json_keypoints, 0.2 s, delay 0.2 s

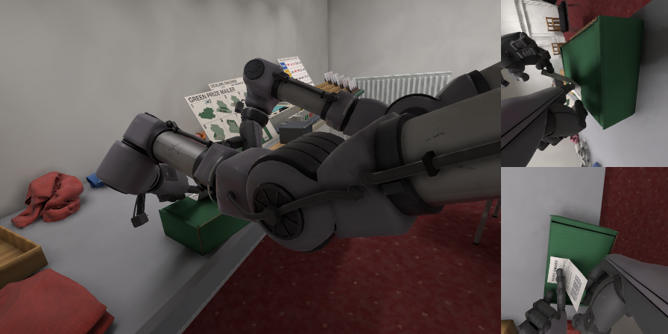R 684 19 918, 34 89 -31, -32 -20 -92, 24, tips 11 17 124, 22 64 128, 5 49 125, -12 43 56, -28 40 50. L 792 107 867, 82 -11 -56, 23 96 15, 0, tips 31 -82 89, 31 -147 92, 5 -40 64, -11 -38 59, -27 -36 54. Base. Camera 219 413 1150, 63 -69 -36, -76 -64 -11
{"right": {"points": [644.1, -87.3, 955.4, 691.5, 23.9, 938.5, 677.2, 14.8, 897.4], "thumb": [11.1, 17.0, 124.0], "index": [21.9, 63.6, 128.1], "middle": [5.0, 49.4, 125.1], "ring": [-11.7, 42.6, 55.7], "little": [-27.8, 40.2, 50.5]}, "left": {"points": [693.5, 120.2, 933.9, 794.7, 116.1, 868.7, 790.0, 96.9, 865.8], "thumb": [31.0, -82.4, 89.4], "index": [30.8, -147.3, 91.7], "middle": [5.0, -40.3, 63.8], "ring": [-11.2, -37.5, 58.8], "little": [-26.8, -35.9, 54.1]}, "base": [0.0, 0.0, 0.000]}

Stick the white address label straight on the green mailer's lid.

{"right": {"points": [640.5, -86.3, 964.7, 685.5, 23.5, 941.5, 675.8, 17.5, 913.6], "thumb": [10.6, 17.0, 124.7], "index": [20.8, 51.7, 124.3], "middle": [5.0, 49.5, 125.1], "ring": [-11.6, 42.6, 55.6], "little": [-27.4, 39.5, 51.1]}, "left": {"points": [693.7, 118.8, 925.7, 796.3, 119.0, 862.7, 792.0, 99.9, 858.8], "thumb": [30.9, -81.9, 88.7], "index": [28.8, -134.2, 107.1], "middle": [5.0, -40.6, 64.2], "ring": [-10.8, -37.1, 59.0], "little": [-26.8, -35.9, 54.0]}, "base": [0.0, -0.1, 0.000]}
